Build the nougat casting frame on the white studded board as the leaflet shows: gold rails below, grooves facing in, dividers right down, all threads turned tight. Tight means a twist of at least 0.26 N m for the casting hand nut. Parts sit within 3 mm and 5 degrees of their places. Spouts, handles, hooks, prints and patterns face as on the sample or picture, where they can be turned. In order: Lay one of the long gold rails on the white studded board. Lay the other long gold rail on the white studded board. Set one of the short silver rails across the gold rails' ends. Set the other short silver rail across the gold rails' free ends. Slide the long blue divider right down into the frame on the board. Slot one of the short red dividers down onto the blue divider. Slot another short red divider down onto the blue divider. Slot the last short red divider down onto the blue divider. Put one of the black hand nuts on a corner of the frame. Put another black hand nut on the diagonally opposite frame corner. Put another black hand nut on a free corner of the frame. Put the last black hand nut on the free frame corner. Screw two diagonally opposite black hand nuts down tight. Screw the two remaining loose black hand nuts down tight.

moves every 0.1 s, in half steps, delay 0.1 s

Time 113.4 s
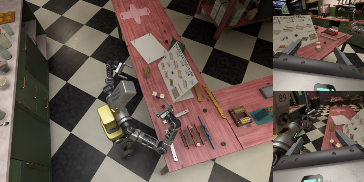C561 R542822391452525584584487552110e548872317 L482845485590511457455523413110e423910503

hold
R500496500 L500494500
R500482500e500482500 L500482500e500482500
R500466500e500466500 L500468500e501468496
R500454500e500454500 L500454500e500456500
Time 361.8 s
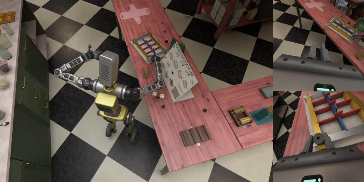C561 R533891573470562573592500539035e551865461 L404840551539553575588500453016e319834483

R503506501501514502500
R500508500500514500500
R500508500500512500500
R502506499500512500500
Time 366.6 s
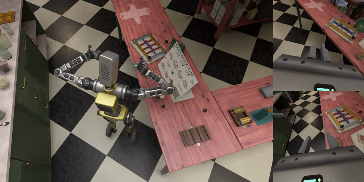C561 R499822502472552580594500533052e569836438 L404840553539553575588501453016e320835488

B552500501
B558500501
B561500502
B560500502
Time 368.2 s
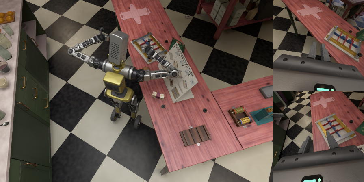C561 R522822546482553583598500521052e583836469 L435840609548553570582500443016e345835556

B516499430
L503500500 B516499425
B516499422
R499500499500502500500 B517498421
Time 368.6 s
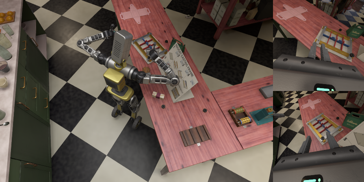C561 R538823536500553585600500500052e581836447 L466840616562553558568500427016e368835584

R501500499 B517499421
B516499423
B515499428
B514499434
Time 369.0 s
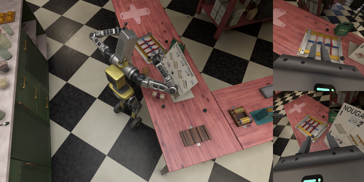C561 R552823520521553582597500476052e573836425 L501840615574553542549500413016e397835607

B513499441
R499500502 B511499449
B509500459
L497500501 B506500470
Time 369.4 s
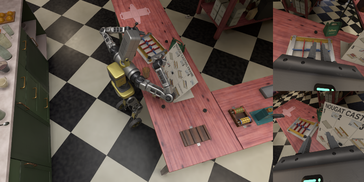C561 R560823507534553578592500460052e566836411 L526840609580553529534500406016e420835618

B504500482
R497500501500498500500 B501500493
R499500502 L498498499
hold
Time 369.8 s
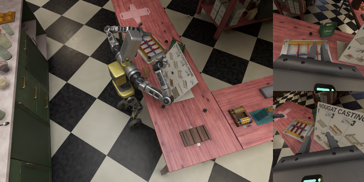C561 R562823504537553576590500456052e563836408 L532840607581553525529500404016e424835620

hold
L500502500
hold
hold
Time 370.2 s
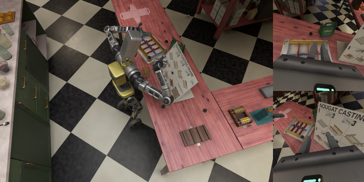C561 R562823504537553576590500456052e564836408 L531840607581553525529500404016e424835620

hold
hold
L512508508500498500505
L526520517499498502514
L544534526499496502500
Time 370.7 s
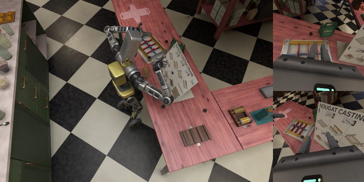C561 R562823504537553576590500456052e564836408 L533842608581553526530500405030e426835621

L558544535499494502510
L569552541499494504500
L574556544499492504508
L575560547499492504500
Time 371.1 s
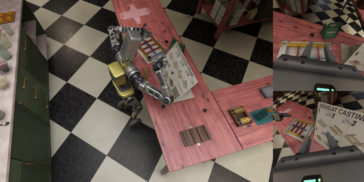C561 R562823504537553576590500456052e564836408 L546851616578556528534500406048e439840624

L575562547499492504505
L574564546499492502500e565520501
L574564544499492502504
L572562544499492502500
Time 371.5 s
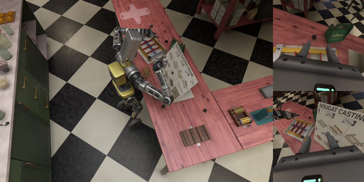C561 R562823504537553576590500456052e564836408 L562865626575558532539500408057e453845624

L572566544499492504500
L572566546499494504500
L570566543499494502500
L563560539497494501500
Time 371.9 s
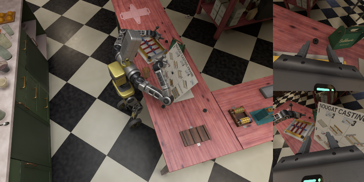C561 R562823504537553576590500456052e564836408 L578879636572560535544501410057e468851621

L552552533497494501500
L536536524
L523522514500496500500
L512508508
